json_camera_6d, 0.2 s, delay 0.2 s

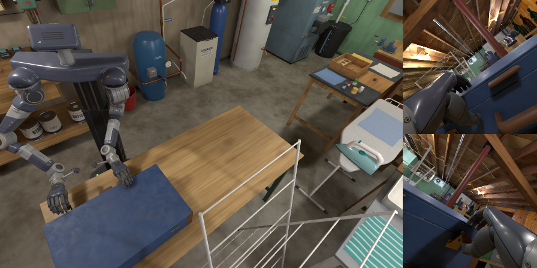R -683 378 1086, 36 93 -1, 30 -13 -95, 46, tips 15 15 125, 21 76 126, 4 77 125, -12 77 121, -27 79 109. L -432 286 1208, 40 91 12, -47 10 87, 68, tips 15 -6 125, 21 -89 125, 3 -89 125, -12 -89 122, -27 -90 109. Base. Camera 1235, 9 -68 -73
{"right": {"position": [-0.683, 0.378, 1.086], "rotation": [0.882, -0.341, 0.325, 0.299, -0.129, -0.946], "gripper": 0.046, "thumb": [0.015, 0.015, 0.125], "index": [0.021, 0.076, 0.126], "middle": [0.004, 0.077, 0.125], "ring": [-0.012, 0.077, 0.121], "little": [-0.027, 0.079, 0.109]}, "left": {"position": [-0.432, 0.286, 1.208], "rotation": [-0.782, 0.408, -0.471, -0.475, 0.099, 0.875], "gripper": 0.068, "thumb": [0.015, -0.006, 0.125], "index": [0.021, -0.089, 0.125], "middle": [0.003, -0.089, 0.125], "ring": [-0.012, -0.089, 0.122], "little": [-0.027, -0.090, 0.109]}, "base": [0.000, 0.000, 0.000]}

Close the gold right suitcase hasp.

{"right": {"position": [-0.677, 0.375, 1.078], "rotation": [0.876, -0.309, 0.370, 0.362, -0.084, -0.928], "gripper": 0.031, "thumb": [0.016, 0.022, 0.124], "index": [0.021, 0.076, 0.126], "middle": [0.004, 0.077, 0.125], "ring": [-0.012, 0.078, 0.121], "little": [-0.027, 0.080, 0.109]}, "left": {"position": [-0.432, 0.287, 1.209], "rotation": [-0.782, 0.408, -0.471, -0.477, 0.096, 0.874], "gripper": 0.067, "thumb": [0.015, -0.006, 0.125], "index": [0.021, -0.087, 0.126], "middle": [0.003, -0.087, 0.125], "ring": [-0.012, -0.089, 0.122], "little": [-0.028, -0.092, 0.108]}, "base": [0.000, 0.000, 0.000]}
